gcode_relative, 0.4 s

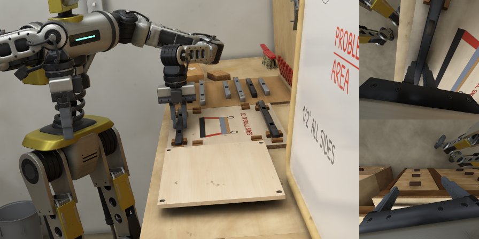R 359 -301 157, 0 0 -100, -77 64 1, 110. L 323 137 28, 0 0 -100, 80 60 0, 19. Base. Camera 1305 -1032 492, -62 73 -28, 78 62 -10

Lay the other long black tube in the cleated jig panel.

T2 G91 G1 X0.0 Y0.0 Z-1.0 A0.0 B0.0 C0.0 S31.7
